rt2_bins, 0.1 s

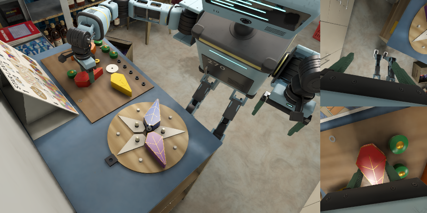R 505 -500 34, 0 0 -100, -20 -98 0, 58. L 377 251 238, 0 0 -100, 0 -100 0, 110. Base. Camera 934 151 784, -53 -30 -79, -59 80 9

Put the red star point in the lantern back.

0 128 128 129 128 128 128 142 128 128 128 128 128 128 0 128 128 128
